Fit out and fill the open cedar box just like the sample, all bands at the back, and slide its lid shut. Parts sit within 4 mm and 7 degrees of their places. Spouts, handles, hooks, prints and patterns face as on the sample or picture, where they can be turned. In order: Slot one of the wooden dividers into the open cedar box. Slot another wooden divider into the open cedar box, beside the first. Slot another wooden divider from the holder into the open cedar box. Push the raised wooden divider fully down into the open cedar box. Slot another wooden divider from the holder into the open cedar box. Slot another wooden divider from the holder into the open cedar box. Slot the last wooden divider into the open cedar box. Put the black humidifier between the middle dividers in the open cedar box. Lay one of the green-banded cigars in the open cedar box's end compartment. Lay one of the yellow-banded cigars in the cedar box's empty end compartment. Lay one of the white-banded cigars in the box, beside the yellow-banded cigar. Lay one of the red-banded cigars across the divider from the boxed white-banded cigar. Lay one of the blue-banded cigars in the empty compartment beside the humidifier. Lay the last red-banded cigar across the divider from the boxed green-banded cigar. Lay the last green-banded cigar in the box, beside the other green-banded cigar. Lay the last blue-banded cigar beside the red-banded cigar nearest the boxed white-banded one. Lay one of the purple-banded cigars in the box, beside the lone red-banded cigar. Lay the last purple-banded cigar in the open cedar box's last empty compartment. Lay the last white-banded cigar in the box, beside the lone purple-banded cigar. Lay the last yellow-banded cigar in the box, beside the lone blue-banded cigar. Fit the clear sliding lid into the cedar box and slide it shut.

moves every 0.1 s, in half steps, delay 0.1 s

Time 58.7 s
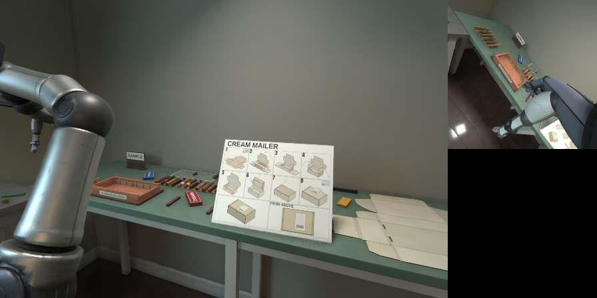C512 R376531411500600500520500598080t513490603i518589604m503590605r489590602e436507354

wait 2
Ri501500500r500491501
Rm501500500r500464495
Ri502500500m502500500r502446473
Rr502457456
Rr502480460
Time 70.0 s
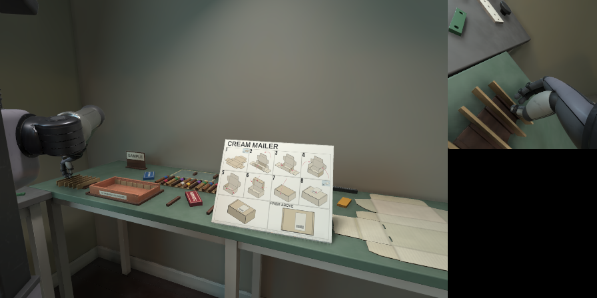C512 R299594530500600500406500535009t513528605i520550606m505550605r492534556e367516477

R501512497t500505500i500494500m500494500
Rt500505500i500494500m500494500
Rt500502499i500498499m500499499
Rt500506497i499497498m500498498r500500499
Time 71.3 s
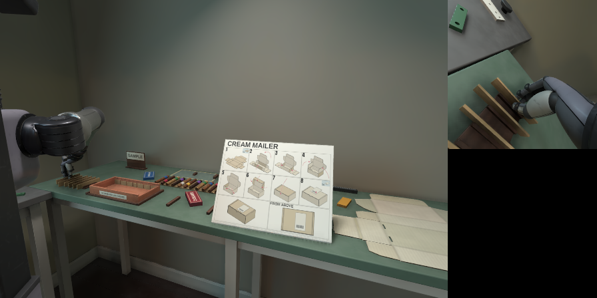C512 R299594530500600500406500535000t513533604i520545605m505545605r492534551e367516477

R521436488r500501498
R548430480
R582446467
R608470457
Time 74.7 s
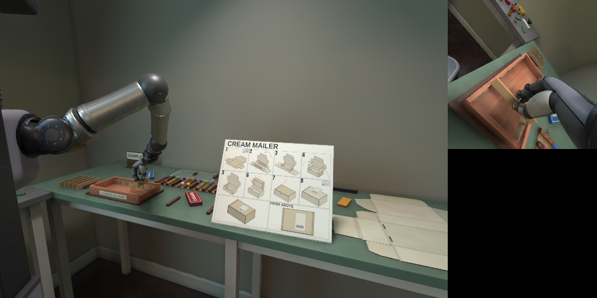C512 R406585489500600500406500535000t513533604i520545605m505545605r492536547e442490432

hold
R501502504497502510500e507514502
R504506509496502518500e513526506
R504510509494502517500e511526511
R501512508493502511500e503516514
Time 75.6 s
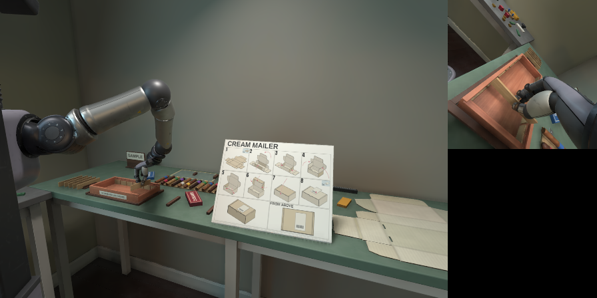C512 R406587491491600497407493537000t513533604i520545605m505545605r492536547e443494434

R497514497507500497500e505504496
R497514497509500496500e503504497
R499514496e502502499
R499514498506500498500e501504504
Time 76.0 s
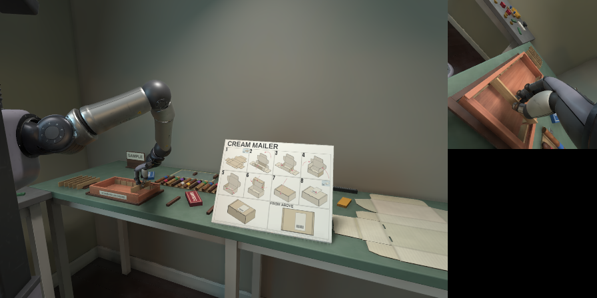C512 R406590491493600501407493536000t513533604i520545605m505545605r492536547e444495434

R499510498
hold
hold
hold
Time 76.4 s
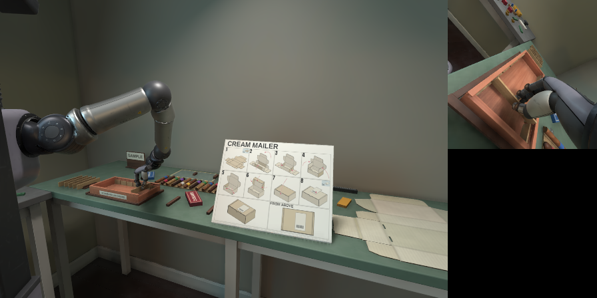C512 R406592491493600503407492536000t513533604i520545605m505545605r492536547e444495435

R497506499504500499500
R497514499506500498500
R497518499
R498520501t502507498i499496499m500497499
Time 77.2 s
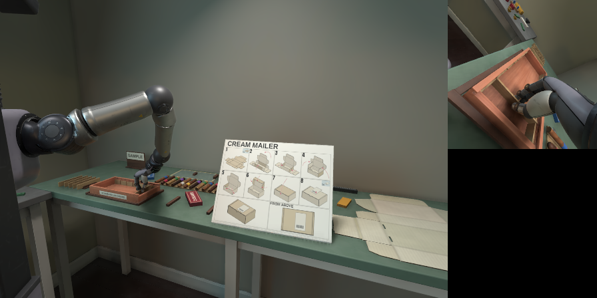C512 R406595491494600506407492536002t513532604i520546605m505547605r492536547e445498435

hold
Ri500502500m500501500r500500501
Rt500499500m500502500r500499504
hold
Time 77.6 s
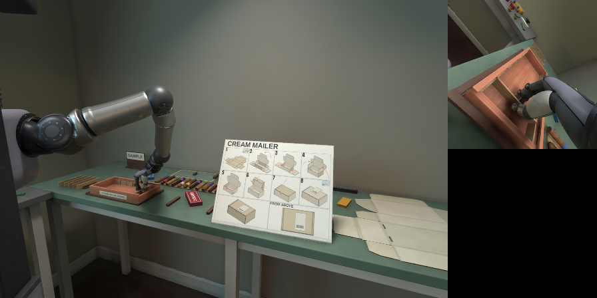C512 R406596491494600506407492536004t513531604i520548605m505548605r492536547e445498435

Rt500499500r500499505
R497494499t500499500r500499504
R499482498r500499504
R499466498
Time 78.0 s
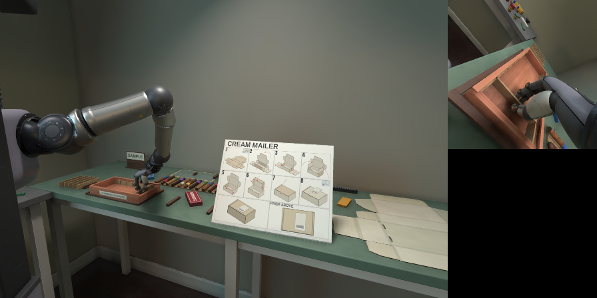C512 R406595491494600506407492536007t513530604i520549605m505550605r492534554e445498435

R488446502t500498500i500502500m500502500e479454495
R471428509499500498500
R443432519
R413456531
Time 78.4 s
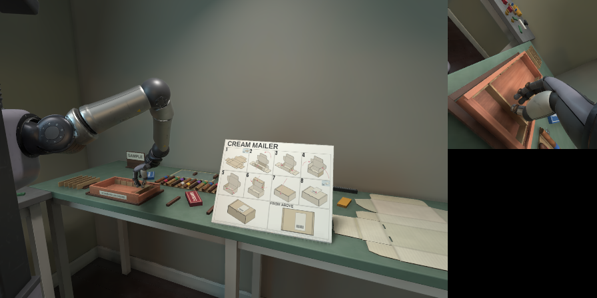C512 R405588491494600506407492536010t513528604i520550605m505551605r492534555e442492434

R390480537497500499500
R379494541
R373498543497500499500
R371498544499500498500
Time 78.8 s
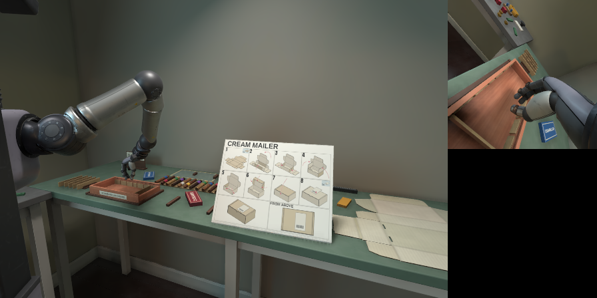C512 R389582497496600504407494536011t513528604i520551605m505551605r492534555e435487442

R369498543499498498500
R369498543
R369500543499500498500
R371500542
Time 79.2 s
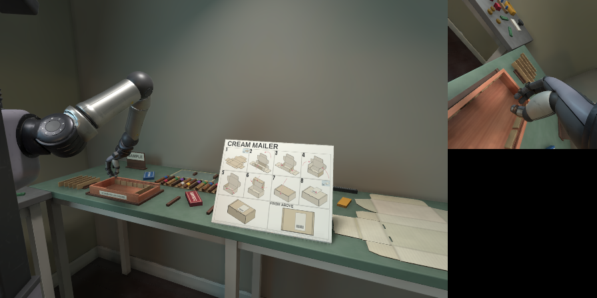C512 R365582505497600503407496536011t513528604i520551605m505551605r492534555e418486459

R371498542499500498500
R371498542
R371498542498498501500
R372500542
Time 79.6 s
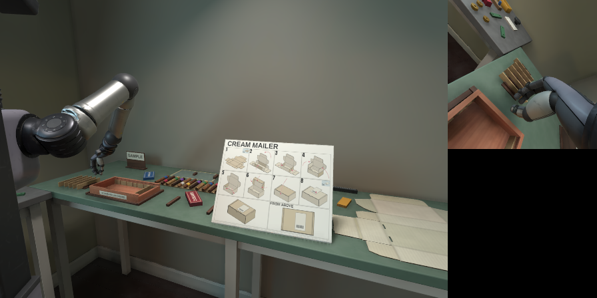C512 R344582513499600502407498536011t513528604i520551605m505551605r492534555e400487468

R372498542497500499500e375518526
R372498542e370520517
R374506539499500498500
R381518536
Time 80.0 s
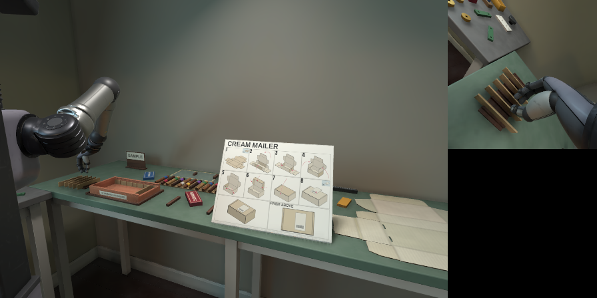C512 R325582519499600500406499535011t513528604i520551605m505551605r492534555e384489471

R401530531
R427532521500500500500
R456528512
R476516505
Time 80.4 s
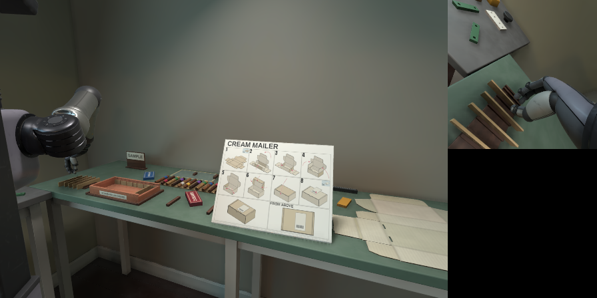C512 R308586525500600500406500535011t513528604i520551605m505551605r492534555e367498473

hold
hold
hold
hold
hold
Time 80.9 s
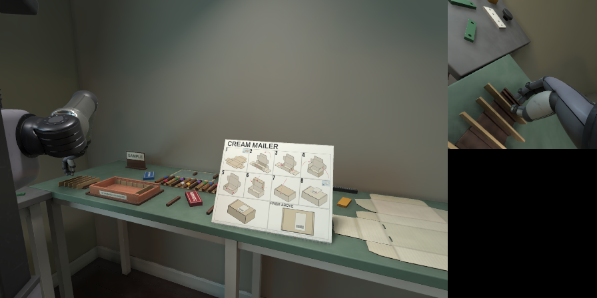C512 R305589526500600500406500535011t513528604i520551605m505551605r492534555e364501473

R501498497
R504498499
hold
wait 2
R498512494
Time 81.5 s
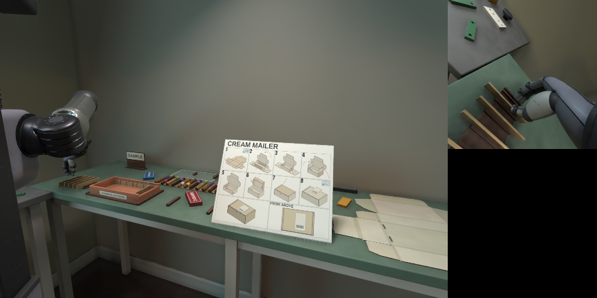C512 R305589526500600500406500535011t513528604i520551605m505551605r492534555e365501473

R495526493
R496536495
R497536497t500503500i500496500m500496500
R499528498t500504500i500495500m500495500
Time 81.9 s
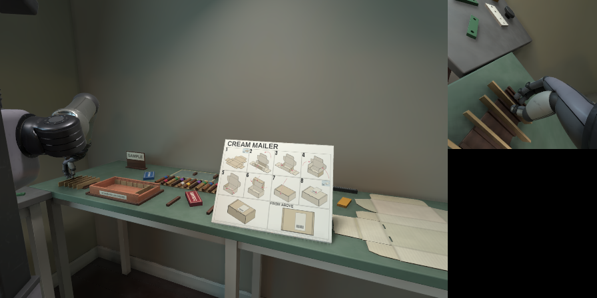C512 R305593526500600500406500535011t513528604i520551605m505551605r492534555e365503474

R499516498i500494500m500495500
R499506498t500504500i499494500m500495500
Rt500504500i499495500m500495500
Rt500500499i499498499m500499499
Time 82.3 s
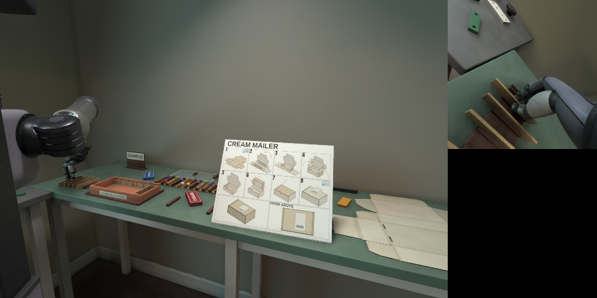C512 R305596525500600500406500535001t513531605i520545606m505545606r492534555e364506475

Rt500505498i499497498m500499498r500500499
Rt501510496i499496497m500497497r500500497
Ri499497498
Rt501511497i499496498m500496499
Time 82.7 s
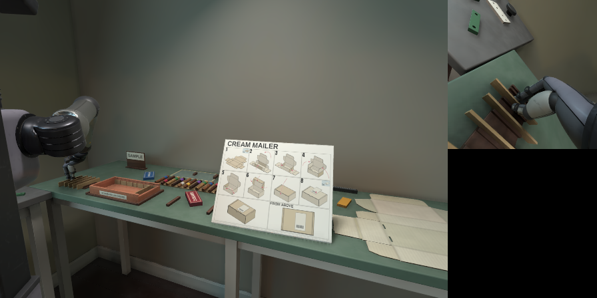C512 R305596525500600500406500535000t513532604i520544606m505544604r492534554e364506475

R501496497t501510497i499495498r500500498
R501490497t501509497i499494498r500500498
R499482498m499495498r500500498
R499470498
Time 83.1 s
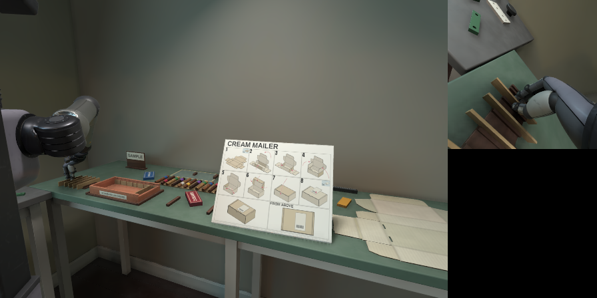C512 R305595525500600500406500535000t513532604i520544606m506544605r492534551e365505474

R499456498r500500498
R511442494
R527428488
R556432479i499495498r500501498
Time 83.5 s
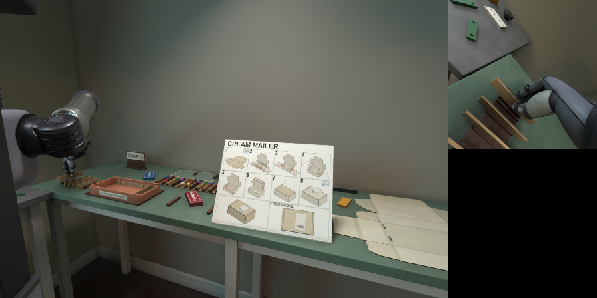C512 R306588525500600500406500535000t513532604i520544606m505544605r492534549e365501473

R587454469
R609478461
R620494455
R623498452r500501499
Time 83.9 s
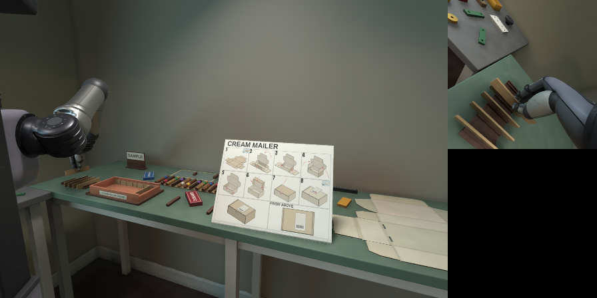C512 R323581520500600500406500535000t513532604i521544605m505544605r492535547e382489471

R623498452
R623498452
R624498454
R624500454
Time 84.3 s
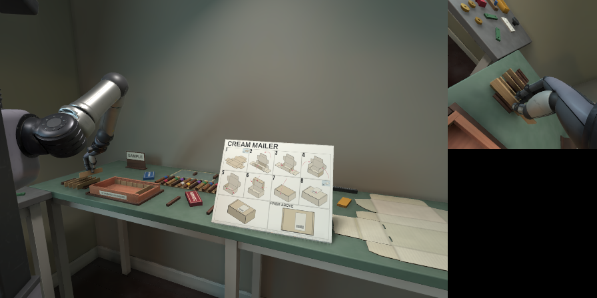C512 R344581512500600500406499535000t513532604i521544605m505544605r492535547e401485466

R624500454e592486450
R624500454
R624498454
R624498454
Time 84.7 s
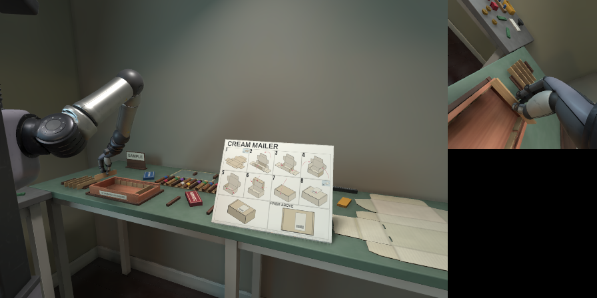C512 R363581505499600500406499535000t513532604i521544605m505544605r492535547e414484460

R624498454
R620502455
R614508457
R599514463
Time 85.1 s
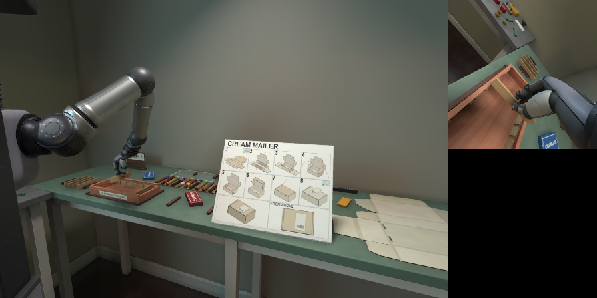C512 R384581498499600501406499535000t513532604i521544605m505544605r492535547e428483448

R577518471m499494497r500501500
R549516482
R524510491
hold
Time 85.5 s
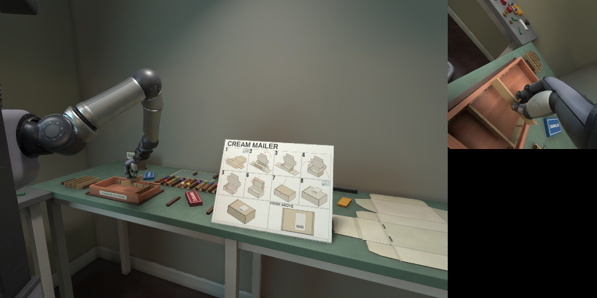C512 R396584493499600500406499535000t513532604i521544605m505544605r492536546e435485441

R502500499
hold
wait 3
R496498501
hold
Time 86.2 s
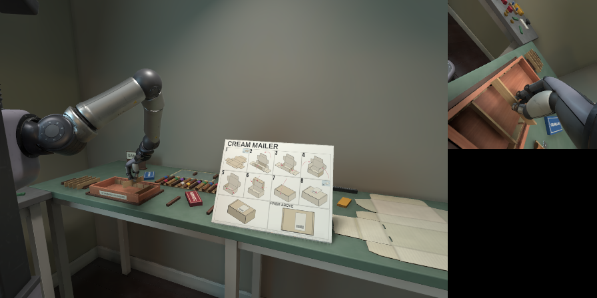C512 R397584493500600500406500535000t513532604i521544605m504544605r492536547e435486440

hold
hold
R501504502500498506500
R501508504499496513500
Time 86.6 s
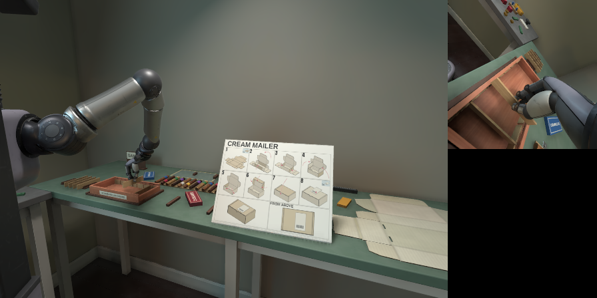C512 R397584493499600500406499535000t513532604i521544605m504544605r492536547e436486440

R502512506497496514500
R501514504495498510500
R499510503
R499508503500500500500
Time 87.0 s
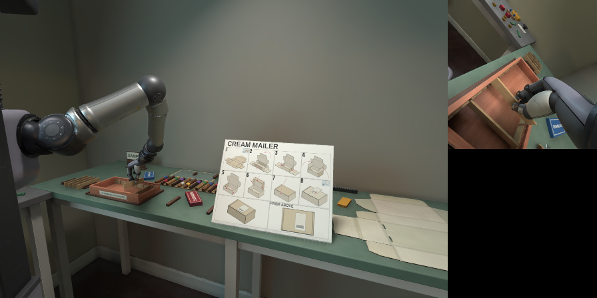C512 R397586494493600498406494533000t513532604i521544605m504544605r492536547e438490441

R498510501504500499500
R497512499506500498500
R497514497507500497500
R497512497509500496500
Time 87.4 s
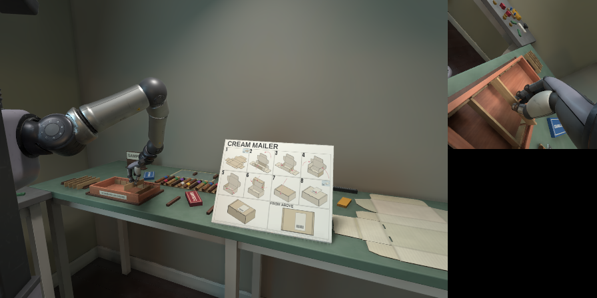C512 R397588494493600500406494533000t513532604i521544605m504544605r492536547e439492441

R499514496
R499514496
R499510498502500499500
hold
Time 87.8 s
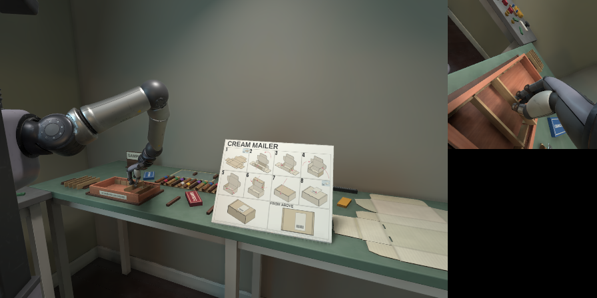C512 R397591494494600504406494533000t513532604i521544605m504544605r492536547e440494441

hold
hold
R497506499502500499500
R497514499504500499500
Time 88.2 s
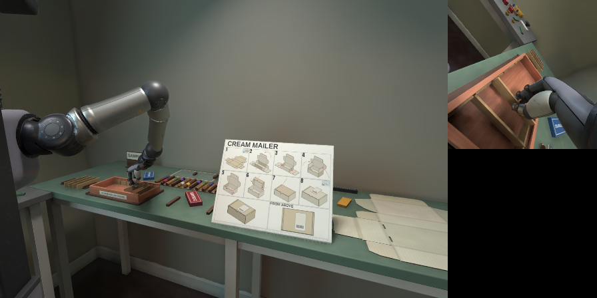C512 R397591494494600504406494533000t513532604i521544605m504544605r492536547e440494441

R497520499
R498520501t501507498i499497499m500495497
R498516501502500499500t500502500i500499500m500498499
Rt500499500i500501500m500501500
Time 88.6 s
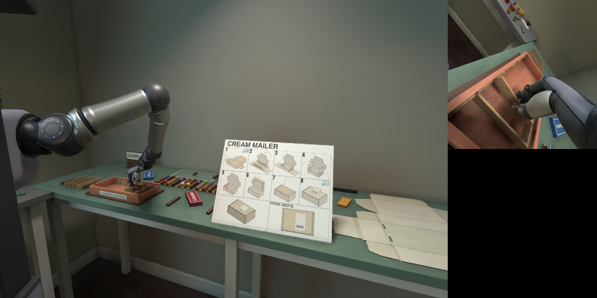C512 R397593494495600506406493533000t513532604i520543605m504543605r492536547e441496441

R500514500t500498500i500503500m500503500
Rt500498500i500504500m500504501
Ri500503500
Ri500504500m500503500r500499501
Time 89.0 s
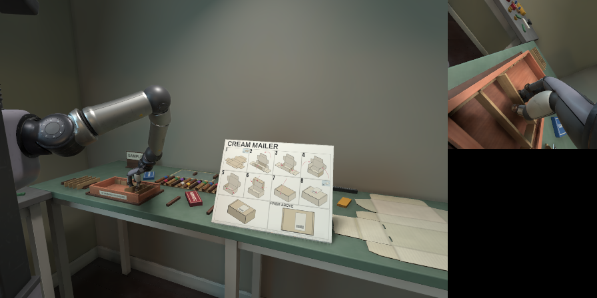C512 R397595494495600506406493533005t512529604i521546605m504547605r492536547e442498442

Rt501500500r500499504
Rr500499505
R496496495499500498500m501501500r500500505
R492492486497500497500r500499504
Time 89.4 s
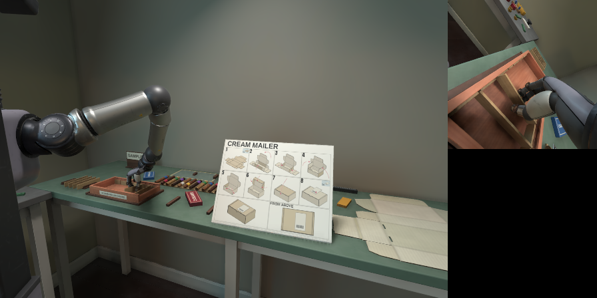C512 R397595494495600506406493533007t513529604i520550605m505549605r492535551e442498442

R489486476494502496500r500499504
R486484469493502494500
R486484469493502494500i499500500
R489484470493502494500
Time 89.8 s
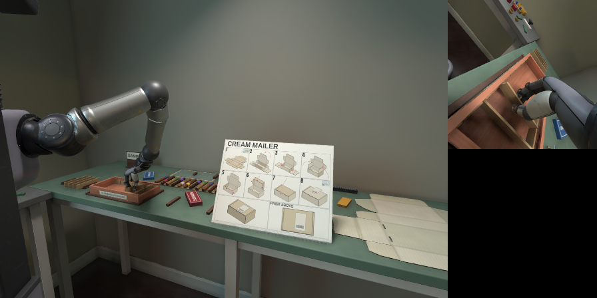C512 R395593490498600503406497534008t513529604i520550605m505549605r492534555e440493441

R491488476
R494492483
hold
hold
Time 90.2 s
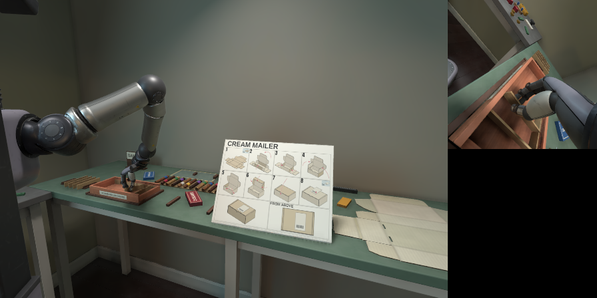C512 R394592486500600501406499535008t513529604i520550605m505549605r492534555e438490440

Rt500505500i500495500m500496500
hold
Ri500495500m500495500
Rt500499500i500495500m500495500
